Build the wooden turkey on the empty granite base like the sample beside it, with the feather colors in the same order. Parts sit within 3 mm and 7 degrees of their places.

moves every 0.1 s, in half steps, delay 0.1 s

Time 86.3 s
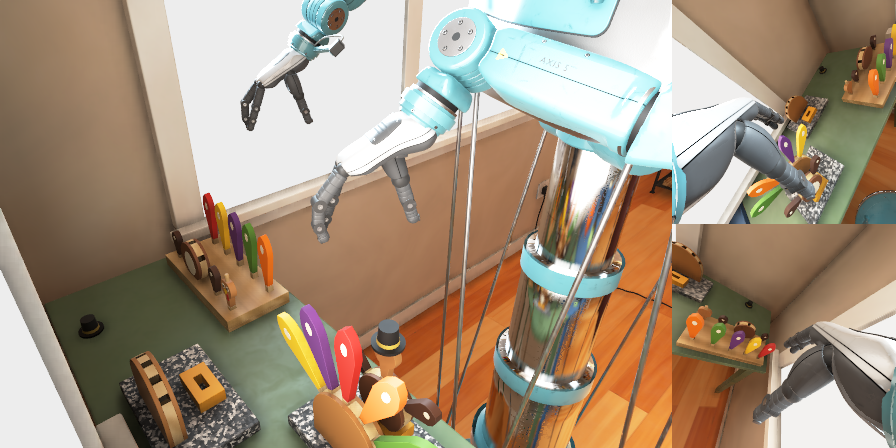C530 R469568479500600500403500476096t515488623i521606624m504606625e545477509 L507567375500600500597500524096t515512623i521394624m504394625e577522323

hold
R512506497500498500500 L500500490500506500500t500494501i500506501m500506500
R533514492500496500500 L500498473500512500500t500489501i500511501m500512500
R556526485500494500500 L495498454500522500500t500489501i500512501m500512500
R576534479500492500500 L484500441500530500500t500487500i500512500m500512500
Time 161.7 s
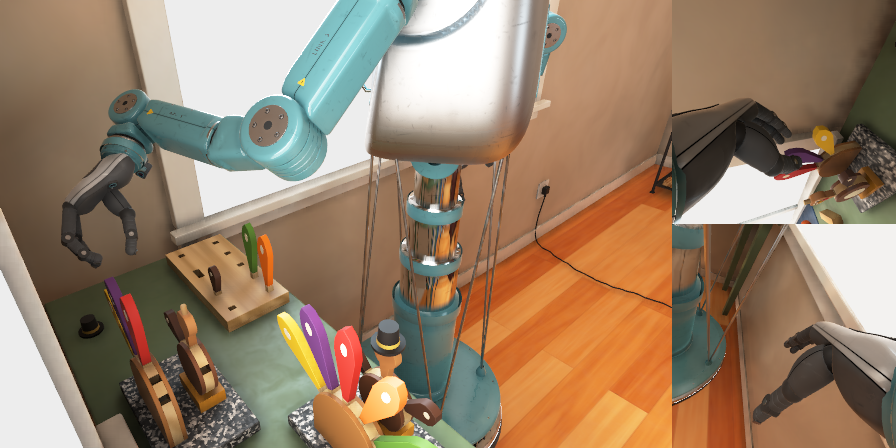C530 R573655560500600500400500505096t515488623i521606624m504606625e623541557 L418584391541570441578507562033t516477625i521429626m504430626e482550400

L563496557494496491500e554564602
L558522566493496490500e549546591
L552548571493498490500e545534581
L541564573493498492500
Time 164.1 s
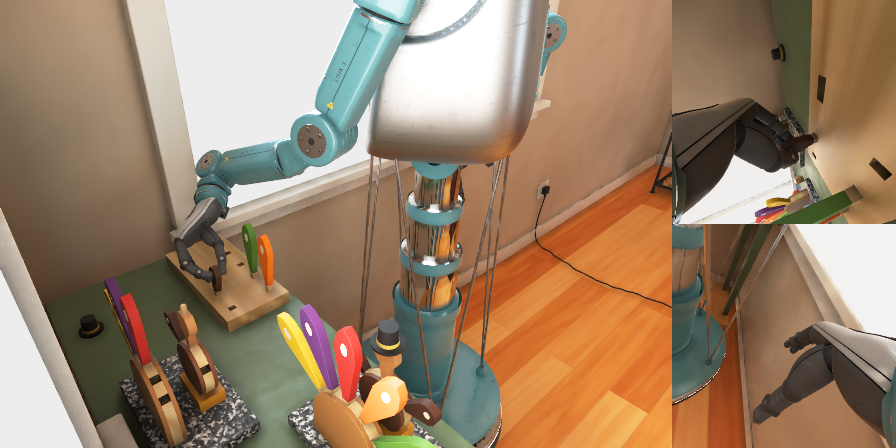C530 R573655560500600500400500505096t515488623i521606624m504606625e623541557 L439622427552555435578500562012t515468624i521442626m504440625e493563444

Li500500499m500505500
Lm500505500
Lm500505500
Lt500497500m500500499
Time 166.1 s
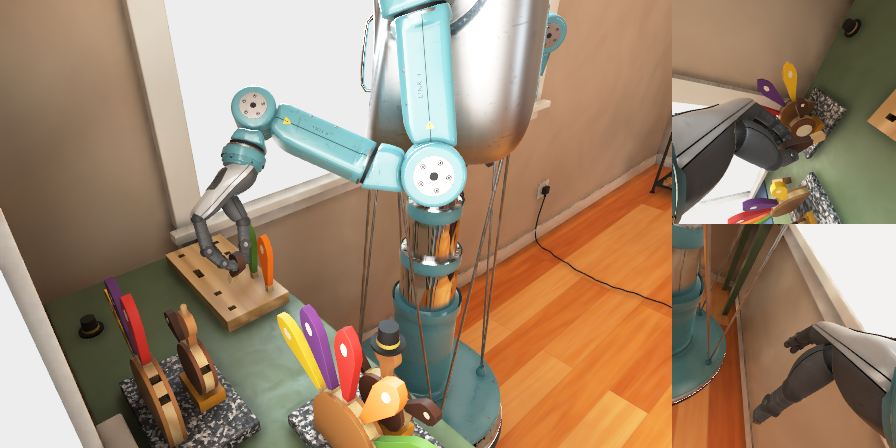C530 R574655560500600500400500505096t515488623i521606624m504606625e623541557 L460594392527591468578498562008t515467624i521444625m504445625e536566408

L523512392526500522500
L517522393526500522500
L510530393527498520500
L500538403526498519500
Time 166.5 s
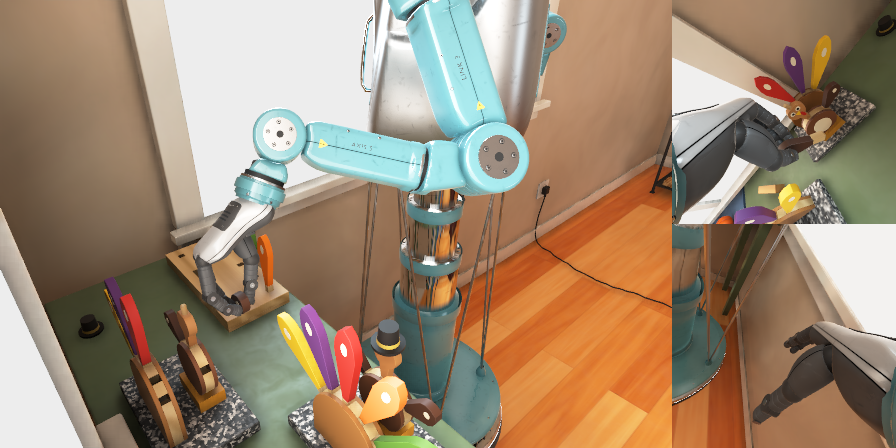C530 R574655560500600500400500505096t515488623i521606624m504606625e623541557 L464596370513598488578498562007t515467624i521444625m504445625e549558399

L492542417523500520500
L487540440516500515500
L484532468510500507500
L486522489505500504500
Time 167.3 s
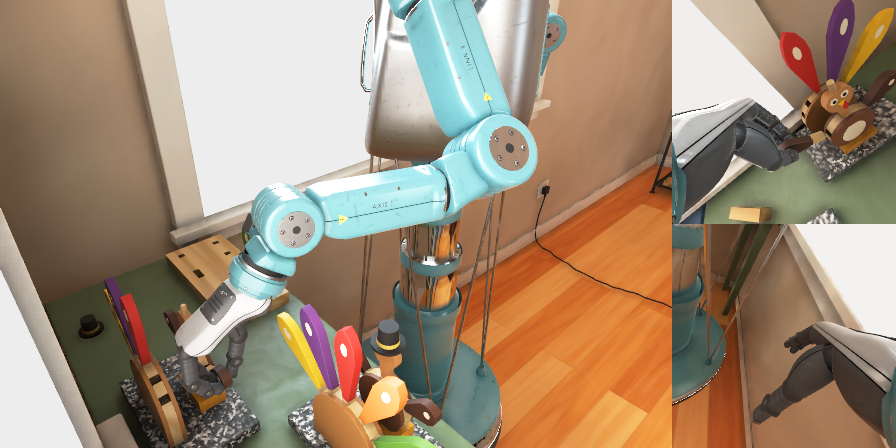C530 R573655560500600500400500505096t515488623i521606624m504606625e623541557 L461607351498600507578497562007t515467624i521444625m504445625e547554392

L500502500499500502500
L502504501500504507500
L502504504499508512500
L499504504500508510500
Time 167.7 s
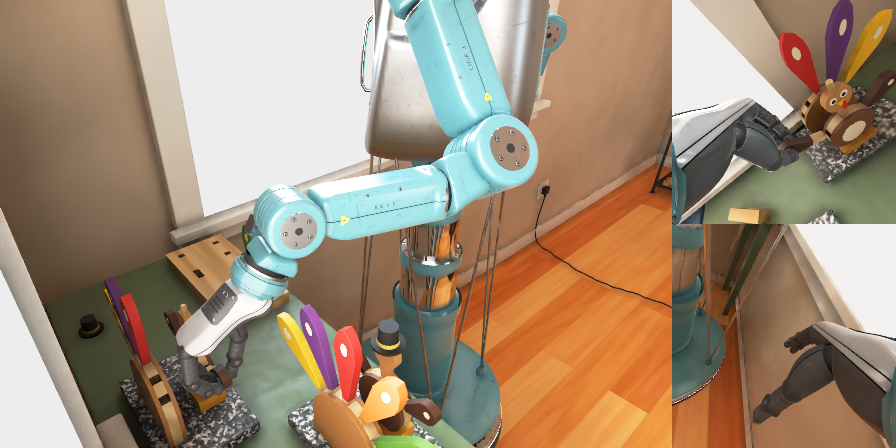C530 R573655560500600500400500505096t515488623i521606624m504606625e623541557 L461607351496600507579499561007t515467624i521444625m504445625e548554392

L495506506
L494506505
L494504505
L494504508t500489497
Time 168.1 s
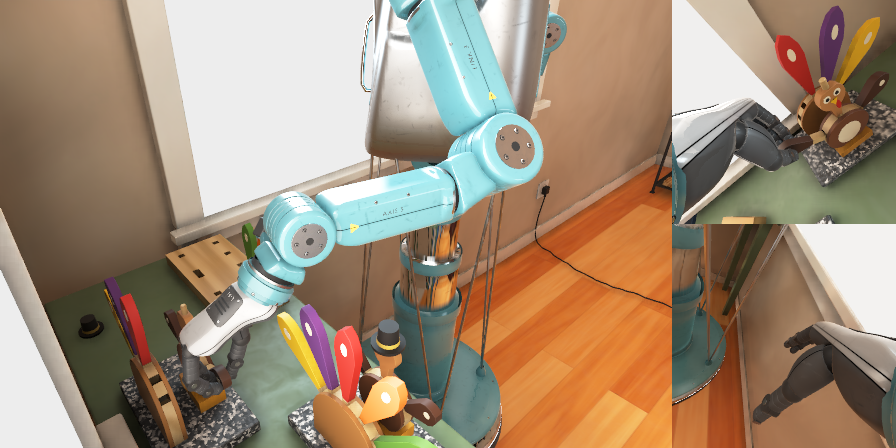C530 R573655560500600500400500505096t515488623i521606624m504606625e623541557 L460608352492599507581502558007t515467624i521444625m504445625e549554393

L492508511
L490510513
L490510513
L492508511
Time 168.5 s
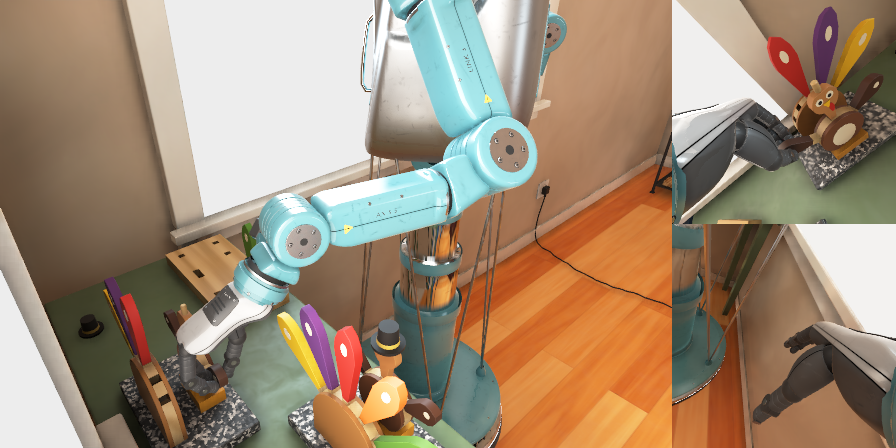C530 R573655560500600500400500505096t515488623i521606624m504606625e623541557 L458610354492599507581502558007t515467624i521444625m504445625e548556394

L493506510
hold
hold
hold
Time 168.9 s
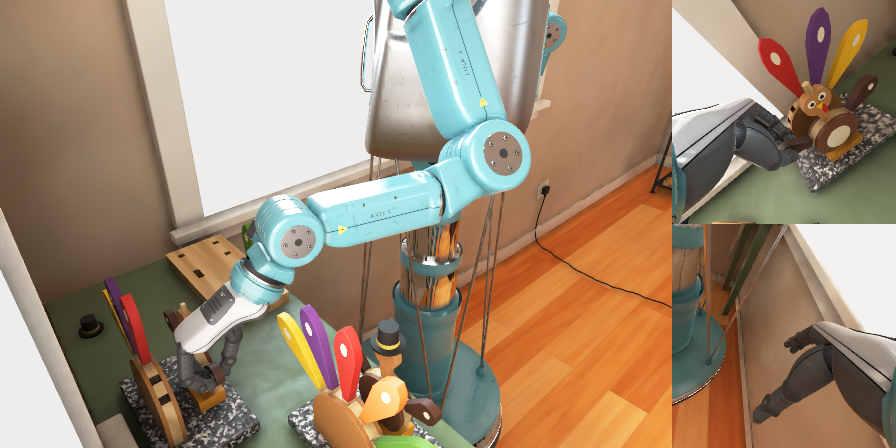C530 R573655560500600500400500505096t515488623i521606624m504606625e623541557 L457611356492599507581502558007t515467624i521444625m504445625e547557396

hold
hold
hold
Lt500495499i499504499m500503499
L501498498t499500500i500501500m500501500
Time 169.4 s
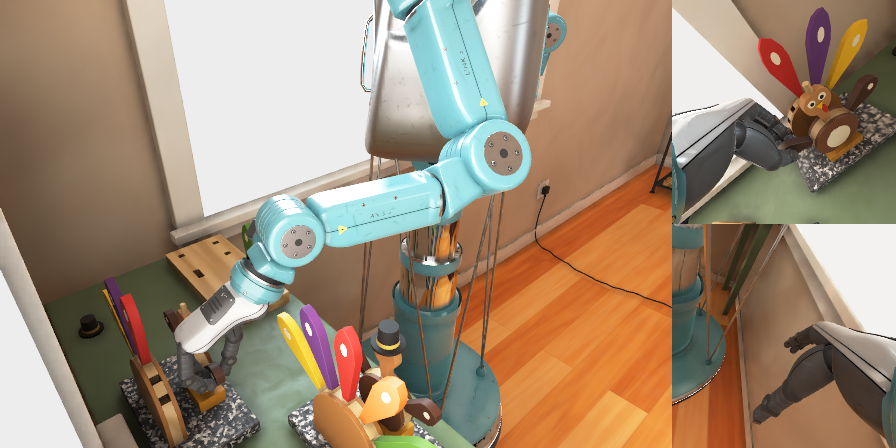C530 R573655560500600500400500505096t515488623i521606624m504606625e623541557 L457611356492599507581502558007t515467624i521444625m504445625e547557396

Lt500501500i500499500m500499500
Lt500501500i500498500m500498500
Lt500502500i500497500m500497500
L500496500t500502500i500497500m500497500
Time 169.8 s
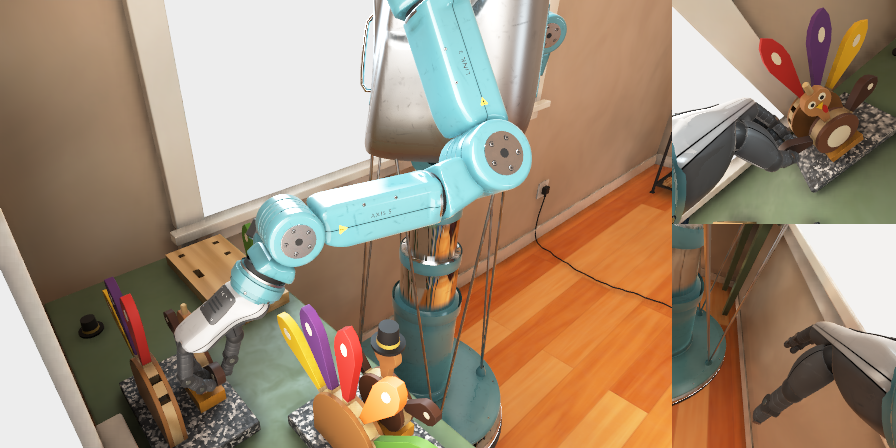C530 R573655560500600500400500505096t515488623i521606624m504606625e623541557 L457611356492599507581502558011t515469625i521442625m504443626e547557395

L501476498498500499500t500508500i500491500m500489500
L503452502497500498500t501508500i500489500m500488500
L502428517492498494500t501505500
L500414537489498492500
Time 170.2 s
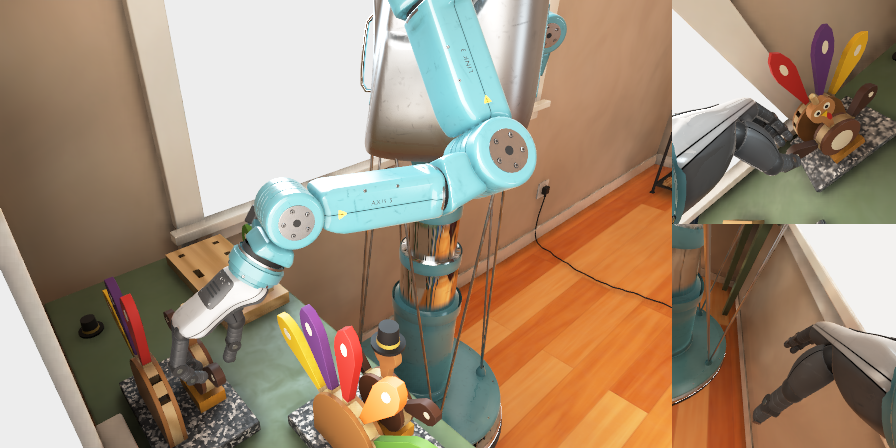C530 R573655560500600500400500505096t515488623i521606624m504606625e623541557 L458604356494600505581502558028t515476625i521433625m504432626e548556395

L498422563488498489500
L498442586487498488500
L496462599487498488500
L494476605488498489500
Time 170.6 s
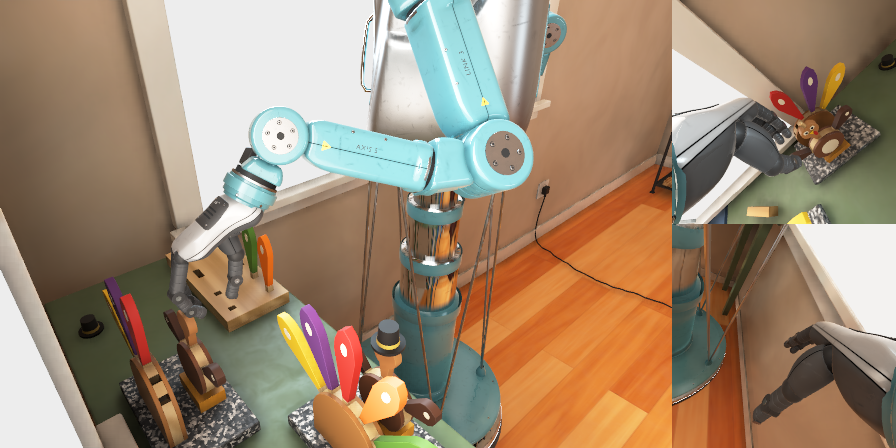C530 R573655560500600500400500505096t515488623i521606624m504606625e623541557 L458589371501600495580502559032t515476625i521430626m504430626e548557396

L493488610488498489500
L495496611487498488500
L495504611487498488500e454528538
L493510610488498489500e451528543
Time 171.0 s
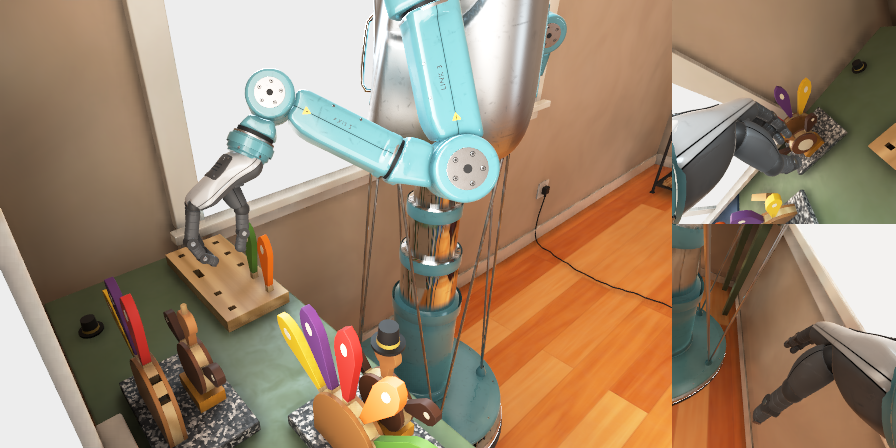C530 R573655560500600500400500505096t515488623i521606624m504606625e623541557 L457586394510598485579501561032t515476625i521430626m504430626e541563404

L493514610488498489500e449526552
L493516610487498488500e447524561
L493520610487498488500e451518566
L493526607488498489500e454514568
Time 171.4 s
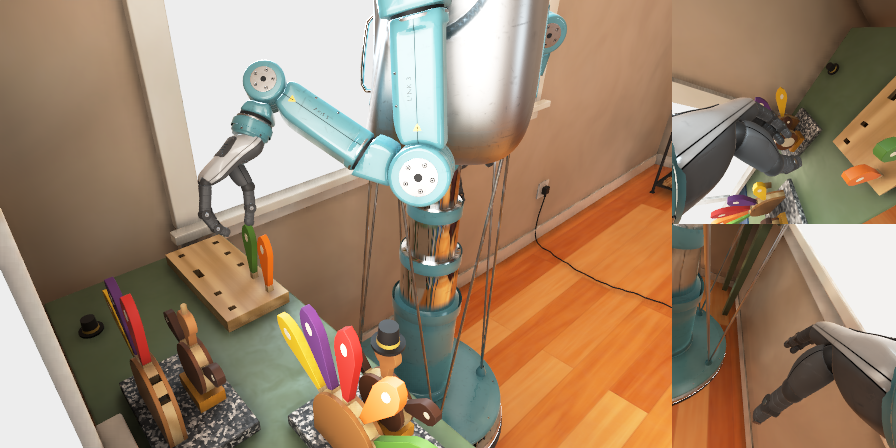C530 R574655560500600500400500505096t515488623i521606624m504606625e623541557 L456589417518595476578501562032t515476625i521430626m504430626e530568415

L493530597490498490500
L496532582492498491500
L497530558494500495500
L498528533497500498500
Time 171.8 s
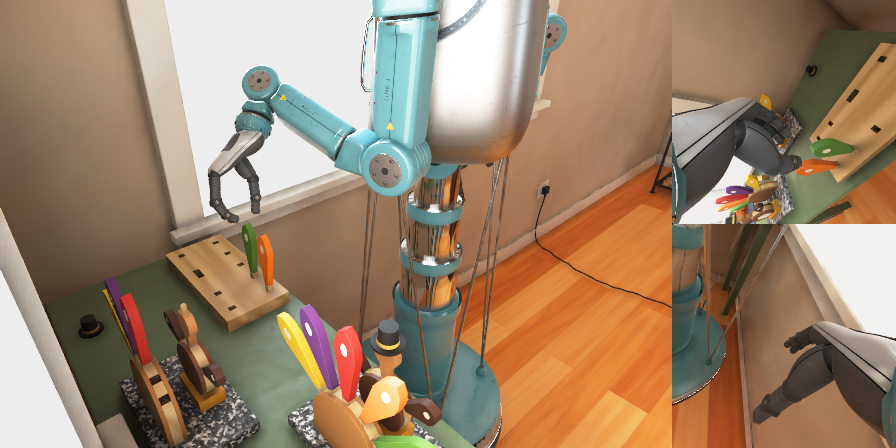C530 R573655560500600500400500505096t515488623i521606624m504606625e623541557 L455596437525592469577501563032t515476625i521430626m504430626e522571429

L499518514
hold
hold
hold
hold
